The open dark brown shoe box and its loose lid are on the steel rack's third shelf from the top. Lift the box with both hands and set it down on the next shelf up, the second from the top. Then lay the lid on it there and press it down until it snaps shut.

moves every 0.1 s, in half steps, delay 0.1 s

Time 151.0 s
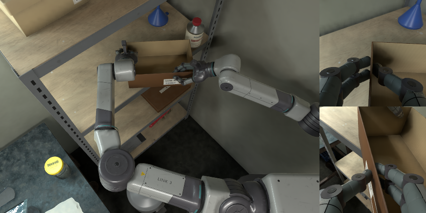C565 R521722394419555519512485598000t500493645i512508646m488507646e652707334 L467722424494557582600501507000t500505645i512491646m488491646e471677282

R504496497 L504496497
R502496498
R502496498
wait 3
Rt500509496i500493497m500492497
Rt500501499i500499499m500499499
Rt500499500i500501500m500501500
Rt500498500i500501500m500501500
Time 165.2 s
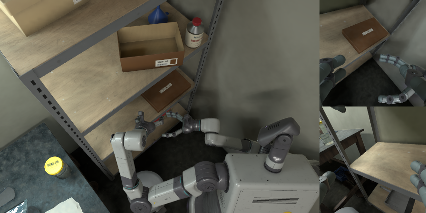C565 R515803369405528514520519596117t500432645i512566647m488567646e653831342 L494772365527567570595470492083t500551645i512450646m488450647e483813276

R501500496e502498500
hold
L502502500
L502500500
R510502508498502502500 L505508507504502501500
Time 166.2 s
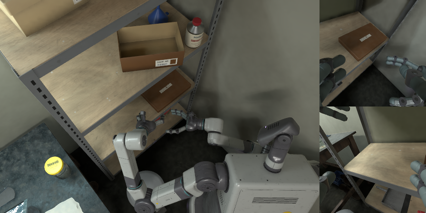C565 R524807378406526524530526592117t500432645i512566647m488567646e659838336 L497783375531557576595476480083t500551645i512450646m488450647e492824274

R566528565487528507500e529528470 L516576574530518508500
R566530567487528507500 L516576574530516508500
R564530565487526505500 L517576576528516507500
R561526563487526507500 L517574576526516507500
R558524558489524506500 L521572577524518510500
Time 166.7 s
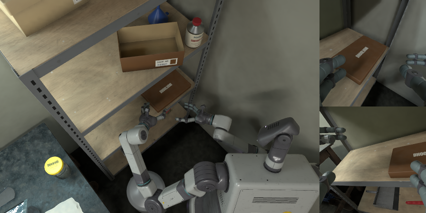C565 R541815397413525543549538578117t500432645i512566647m488567646e665845328 L501803396540539583591490460083t500551645i512450646m488450647e504837277

R553524551489522504500e508510480 L525566579518516511500e524526550
R545518544491520504500 L530558582512516512500e510516561
R538516539493516503500 L533554585507516513500e495506568
R530512531494512503500 L537548587501516514500e484494572
R525508524494510503500 L542542590495516517500e477484582
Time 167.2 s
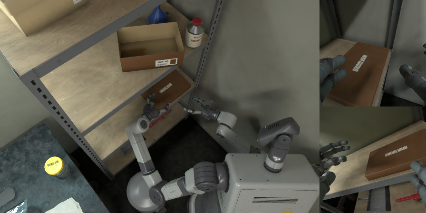C565 R553821410421526555560547565117t500432645i512566647m488567646e667847323 L509821418550533580584505446083t500551645i512450646m488450647e506840293

R515504513496508503500 L546532589489514518500e473474591
R509502506 L548528589483514518500e472466599
L552524592479514518500e477458610
L552520590478512521500e490456616
L553518594478512521500e506452623
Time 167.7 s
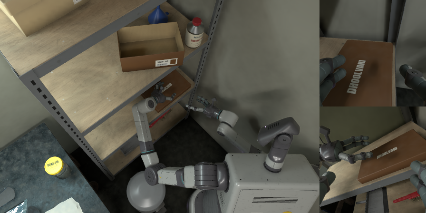C565 R556823413423526558562549561117t500432645i512566647m488567646e667848322 L522830443554552567574509433083t500551645i512450646m488450647e500831319

L552518592478512521500e522450624
L554520591478512521500e539446627
L556522591478512521500e553440628
L556520591477512519500e565428626
L554516587479512518500e577414624
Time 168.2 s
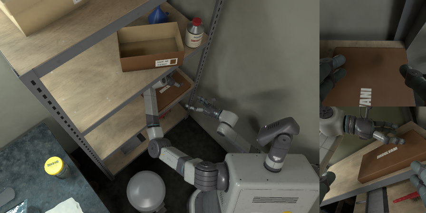C565 R556823413423526558562549561117t500432645i512566647m488567646e666848322 L536838468549573547564507423083t500551645i512450646m488450647e510815352

L547512572483510518500
L537508552488506512500
L522504528493504507500
R500496498
hold
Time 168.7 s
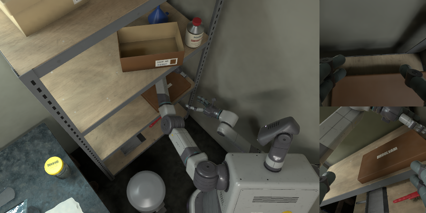C565 R556823413423526558562549561117t500432645i512566647m488567646e666848322 L544842482543584534557504418083t500551645i512450646m488450647e523800368

hold
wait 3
R502498500 L501494496
hold
hold
L509506502
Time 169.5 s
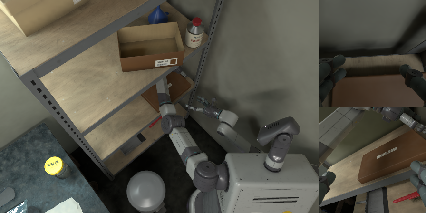C565 R556823413423526558562549561117t500432645i512566647m488567646e666848322 L544842482543583534557504418083t500551645i512450646m488450647e523800368

R500496498 L516520509
L518536511498500502500
L513544502
L496532480500502500500
L482518461502504500500
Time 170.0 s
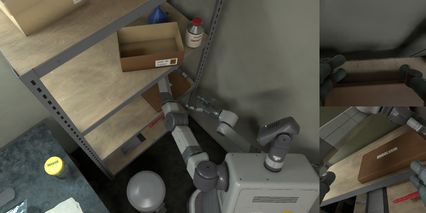C565 R556823413423526558562549561117t500432645i512566647m488567646e666848322 L547850484543584533557504418083t500551645i512450646m488450647e526800369

L474502448502506500500
L473498444500508500500
L473494446500508500500
L473496446500506500500
L473496446500506500500e475526468
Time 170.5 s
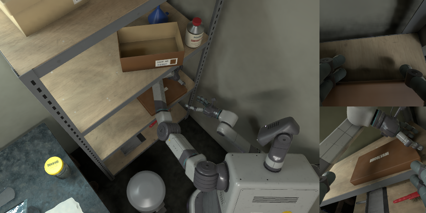C565 R556823413423526558562549561117t500432645i512566647m488567646e666848322 L540852471545584532552505415083t500551645i512450646m488450647e514811357

L473496446500508500500
L473496446500508500500
L474498448498508500500
L473498446498508498500
L474496448500508498500
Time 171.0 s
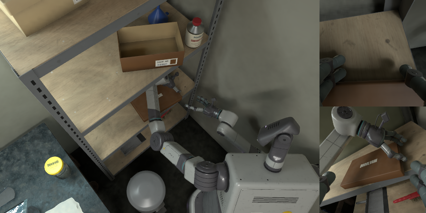C565 R556823413423526558562549561117t500432645i512566647m488567646e666847322 L532852458546584528546504411083t500551645i512450646m488450647e506817346

L473496446500508500500
L473496446500508500500
L473496446500506500500
L471496446500506500500e479510465
L474496448500508500500
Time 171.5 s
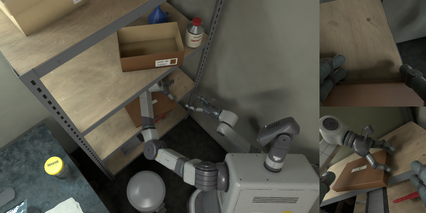C565 R556823413423526558562549561117t500432645i512566647m488567646e666847322 L525852444548584526541504409083t500551645i512450646m488450647e497819335

L474498448498508500500
L471496446500508500500
L473496446500508500500
L474496448500508500500
L474496448498508500500
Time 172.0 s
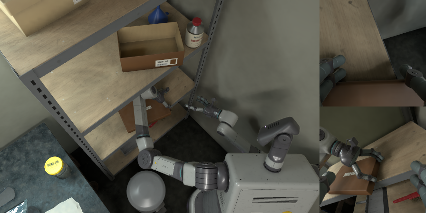C565 R556822413423526558562549561117t500432645i512566647m488567646e666848322 L517852430550584522534504406083t500551645i512450646m488450647e490819323

L479496455498506500500e488500472
L483496465500504500500
L492498479
L496496491
hold
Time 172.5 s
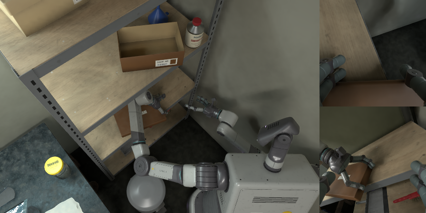C565 R556823413423526558562549561117t500432645i512566647m488567646e666848322 L513852421551584520530504405083t500551645i512450646m488450647e488818317

hold
hold
hold
L502498500
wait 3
Rt500494500i500506499m500505500 L502476498t500505500i500495500m500496500
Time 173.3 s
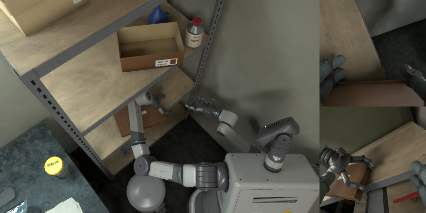C565 R556823413423526558562549561117t500432645i512566647m488567646e666848322 L513852422551584520530504405083t500551645i512450646m488450647e488818317

Rt500493500i500508499m500507500 L497456496500498498500t500511500i500490500m500490500
Ri500507500 L480450490501486496500t500513500i500485500m500485500
Rt500497500 L460460481503472493500t500517500i500482500m500483500
L448476475502466491500t500516500i500484500m500485500e491506453
L444488476504464489500i500491500e499514451
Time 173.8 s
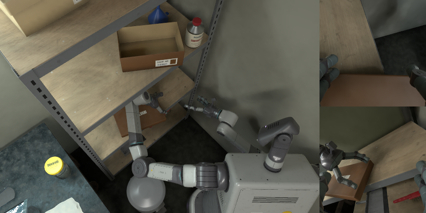C565 R556823413423526558562549561126t500425645i512574647m488574646e666848322 L507843419550582527543504410117t500567646i512433647m488433647e484816310

L444494476502462489500t500505500i500496500m500495500e503514451
R500496498 L444494476502464489500e503512455
R488502490500494498500 L444492474504464489500e506516456
R470508483500490498500 L444494474502464491500e510518459
R457510478500484498500 L444494476502462491500
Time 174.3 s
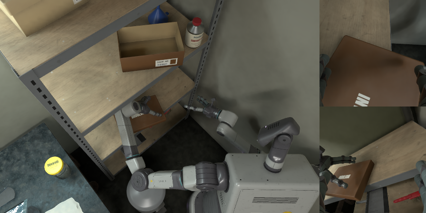C565 R554824412422527556561549562126t500425645i512574647m488574646e666847323 L491842414546576546571500430126t500575646i512426647m488426647e486821296

R446510472499480496500 L444492476502464491500
R441514469499478496500 L444494474502462489500
R443514470499478496500 L446492476504464489500
R443514468499478496500e487478539 L446494476504462491500
R441514469499478496500e485476540 L446492476502462491500
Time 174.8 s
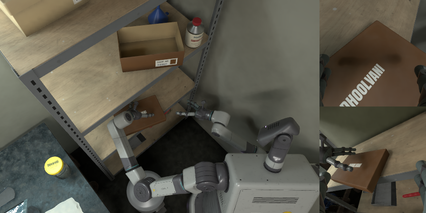C565 R539828405414530541550548572126t500425645i512574647m488574646e663843331 L475841408534571562590494457126t500575646i512426647m488426647e490825286

R441514471499480496500e479474537 L444492476502462489500
R441514471497478496500 L444492476502464489500
R443514468497478494500 L447492478502464491500
R443512470499480496500 L445492478504462491500
R452510475499482496500 L447492478504464491500e515514491
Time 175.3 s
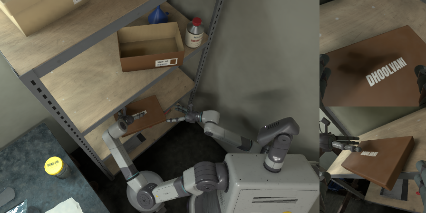C565 R522833396409534523538547580126t500425645i512574647m488574646e657836339 L460840403517567572598486490126t500575646i512426647m488426647e493828280

R464508481500486498500 L449494477502466491500e513512495
R481502487500492498500 L460492483503472493500
R495498493 L473492487501480496500
L486494492500490498500
hold
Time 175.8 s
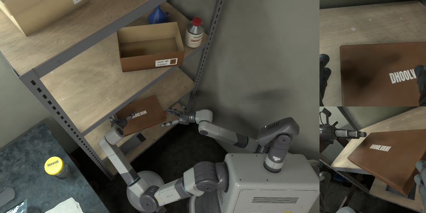C565 R516835393408536515532547583126t500425645i512574647m488574646e654832341 L449839398503565576597479515126t500575646i512426647m488426647e495829278

hold
hold
hold
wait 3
R500510498 L506508499502498500500
R495526497500498502500 L508522500
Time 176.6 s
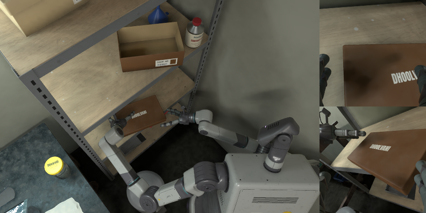C565 R515836393408536515532547583126t500425645i512574647m488574646e654832341 L449840399502564576597479515126t500575646i512426647m488426647e496830278

R493540495 L509538502
R493544495e495500497 L509542502
R493536493e494498499 L511534502
R493522493 L511520502
R491508494 L513506502
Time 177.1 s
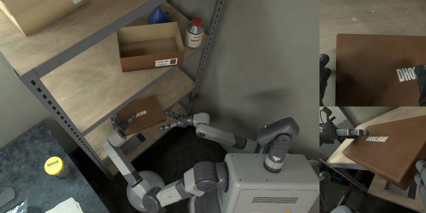C565 R513846392407535514530547583126t500425645i512574647m488574646e653833340 L451849400502564577596479516126t500575646i512426647m488426647e499833277

R489500494 L515500501
R489496494 L515496501
R489498496 L515496501
R491496496i500499500 L512496500
Li500504501m500504501
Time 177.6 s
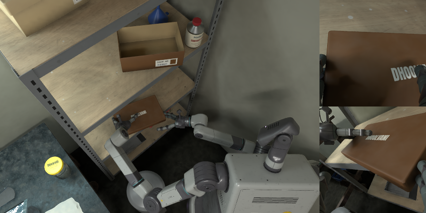C565 R510846392408535515531547583126t500425645i512577646m488576645e650832339 L454850400501564577597479516126t500575646i512422645m488422645e500833276

Rm500497502 Lm500506502
Ri500496501m500496502 Li500506503m500507503
R497494496i500495502 Li500507503m500507503
R497486496m500495502 L506486499m500508503
R499472496i500494502m500494502 L506474499i500508503m500509503e494498509
R499458494i500494503m500494503 L506462499i500508503m500509503e490494510
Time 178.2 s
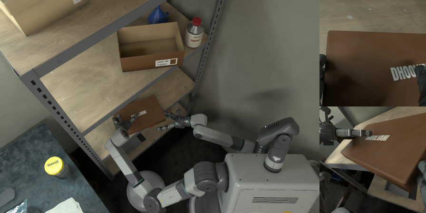C565 R510845392408536515532547582126t500425645i512577645m488577645e650832339 L454848400501564577597479516126t500575646i512423646m488423645e500833276

R497454494i500493503m500493503 L504458499i500508503m500509503e488492511
R495468495i500493503 L504468499i500509503
Rm500493503
R497494494i500493503m500493503 Lm500509504
Ri500492503m500492502
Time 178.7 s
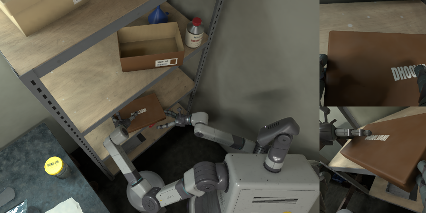C565 R510839392408536516532547582126t500425645i512576646m488576646e649832340 L453842400501564577597479516126t500575646i512425646m488425646e498832277

R497492493m500492502 L507496497i500509503m500509504
R498492480500494502500 L509494482500498500500
R501492465500492502500i500493503m500493503 L511494461500496500500m500510503
R505490444500490502500 L514492434500494498500
R508488427500486502500e521514494 L517492411500492498500e545512438
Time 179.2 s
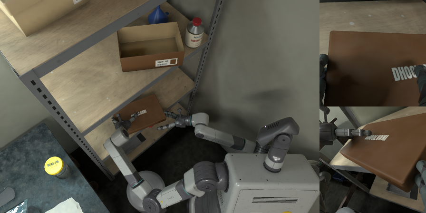C565 R511839388408536514531546583126t500425645i512574647m488574646e651834338 L454842395499564576596480518126t500575646i512426646m488426647e501832270

R508488417501484504500e523514493 L519490400502490498500m500509503e556514432
R508488415501484504500e523516491 L521490396502490498500e562508431
R508490413498484502500e518516488 L521492396500490498500e564504433
R508488413498484502500e517512491 L519492397500490498500e567500436
R507488411498484502500i500493502e517512491 L520490394500490498500e571496437
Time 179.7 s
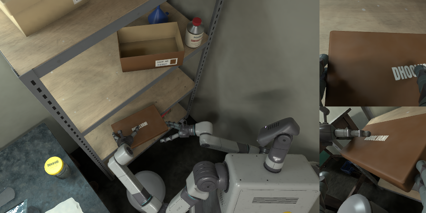C565 R515837367407536505523546586126t500425645i512574647m488574647e658840333 L457840368492564576594479528126t500575646i512426646m488426646e518834252

R507488411500484502500e515512491 L520490394500490498500i500508503e574494443
R508490413500484502500e512510489 L521492396500490498500
R508490413498484502500e512508489 L521492398500488498500
R506490415499484504500e511508492 L519490400502490498500
R505490420501484504500 L518490405502490500500
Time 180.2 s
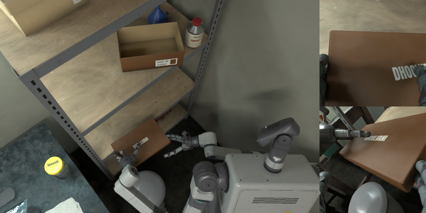C565 R518835346407537495514547587126t500425645i512574647m488574647e662843328 L460839341483564575590479538126t500575646i512426646m488426646e539832238

R504492434500486502500 L516492426500492500500i500509503m500510503
R501490451498488502500m500494502 L514494448500496498500
R498494470 L511496473
L508496490502500498500
R497496493
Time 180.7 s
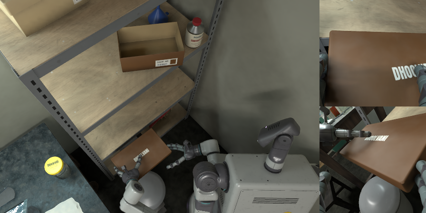C565 R519834334407536489508546588126t500425645i512574646m488574647e662845326 L462838326479564574588479542126t500575646i512426646m488426646e549829233

hold
hold
R497488493e500486508 L507490503e493488493
R497476493500496502500e500472508 L507478503i500509504e490468482
R497464493e501454506 L506466501m500510504e487452474
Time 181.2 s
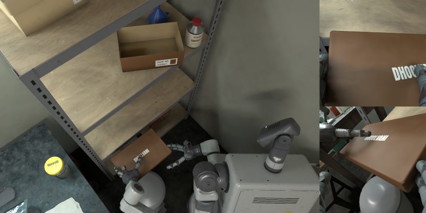C565 R519833334408537489508546588126t500425645i512574646m488574647e663843326 L462836326479564574588479543126t500575646i512426647m488426646e548826231

R497456493501496504500e503438504 L506458501e486442472
R497448493501496504500e505428503 L506450501504500499500e484438472
R497442493e503426504 L506444501i500509503e480434471
R497444494e500428502 L506446501e479436474
R497452494e502432502 L507452503500502498500i500509502m500510503e477444478
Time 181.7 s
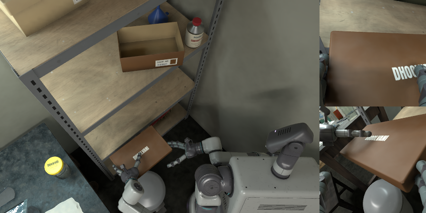C565 R519819334407536490508545589126t500425645i512574646m488574647e664826325 L462823326479563575588479543126t500575646i512427647m488426647e545810224

R495458495e502432502 L507456503e482450483
R495456495i500494503e502430502 L507456503e484450483
R497454493e502430500 L508456500e484450483
R497452493e502430502 L508454500m500509503e482448483
R497456493i500493503e502430502 L507456503e483450485
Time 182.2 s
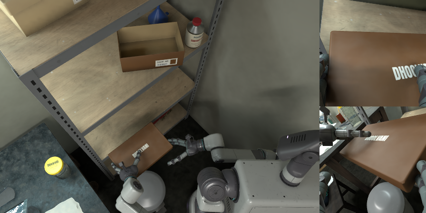C565 R519808334407536490508545589126t500425645i512575647m488574646e665809324 L462812326479563575588479542126t500575646i512427647m488427647e541796219

R497454493e500430500 L507456503e483450485
R497458493e500432500 L507458503i500508503e485452485
R497456493e500432502 L506458501e483452485
R497456493i500492502e498432502 L506456501i500507502m500508502e483452485
R497454493e498432500 L507454503e481450485
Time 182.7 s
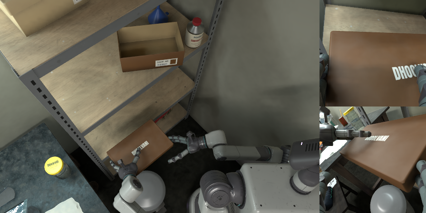C565 R519797334407536490508545589126t500425645i512574647m488574646e666792323 L462801326479563575588479542126t500575646i512427647m488427647e537783214

R497458493e498434500 L509458502e483452485
R497458493m500493502e498434500 L508460500e483452487
R497458493e498434500 L506458501i500508503m500509503e481450485
R497456493498496502500e496436501 L507456503e479450486
R497456493e496436501 L507458503e479450486
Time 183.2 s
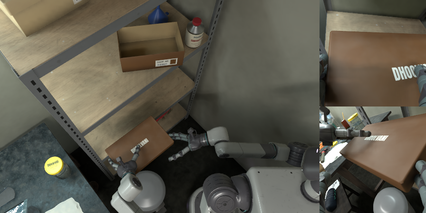C565 R519786334407536490508545589126t500425645i512573647m488573647e667776321 L462790326479563575588479542126t500575646i512426646m488426646e533769210

R497458493498496502500e496436501 L506458501498500498500e479448486
R497464493m500495502e496436501 L508464500e479448486
R497470493i500495502e496440501 L508472500i500508503e481450485
R497480493498496502500e494458501 L507482503m500509504e483462487
L506492501e486478492
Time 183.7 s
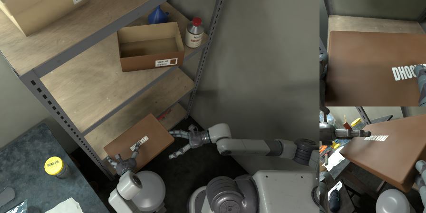C565 R519779334407536489508546589126t500425645i512574646m488573646e667762320 L462782326479564574588479543126t500575646i512426646m488426646e528756206

R497496493m500495503
R497496494498496502500 Lm500510503
R497492493i500494503m500495503 Li500508503
Ri500494503
Lm500509503
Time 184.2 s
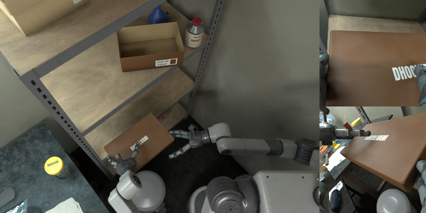C565 R519779335408536489508546588126t500425645i512575646m488575647e667762320 L462783326479564574588479543126t500575646i512427647m488427647e527755206

Rm500493502
R497484493 L508488500
R497466493m500493502 L508468500
R494440491498494502500i500493502 L507442497500500500500m500509503
R494410491498492502500 L505414495500498500500
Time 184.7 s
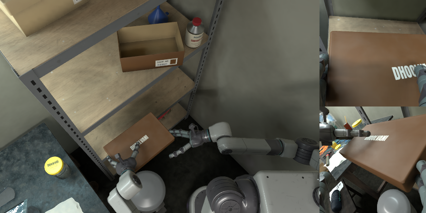C565 R519774335408537489508547588126t500425645i512574647m488574647e667761321 L462777325479564574588480543126t500575646i512426647m488426647e526754205

R494390491501492504500i500493502e486458535 L507394493502496498500
R494384491501492504500 L507386493502496498500
R492380491498490502500m500494502 L507384493500496500500
R492380491498490502500 L507382493500496500500
R494382491500492502500e476446533 L506384491502496498500
